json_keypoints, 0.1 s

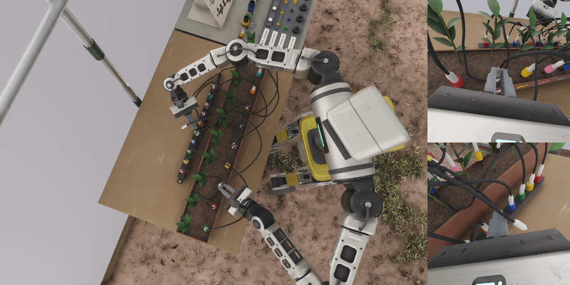R 514 -179 90, -27 79 -55, 93 35 5, 0. L 438 102 144, 53 -64 -56, -76 -64 2, 11. Base. Camera 478 117 1135, -3 -20 -98, -99 17 0
{"right": {"points": [546.9, -273.3, 156.9, 505.0, -182.4, 90.0, 523.7, -175.3, 90.9]}, "left": {"points": [375.2, 179.1, 211.5, 426.5, 92.3, 144.6, 450.2, 112.2, 144.1]}, "base": [0.0, 0.0, 0.000]}

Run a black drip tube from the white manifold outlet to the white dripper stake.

{"right": {"points": [547.5, -273.1, 156.2, 505.3, -182.3, 89.3, 524.3, -175.0, 90.3]}, "left": {"points": [377.6, 178.9, 209.8, 433.6, 96.3, 142.5, 448.8, 109.2, 142.2]}, "base": [-0.1, -0.1, 0.000]}
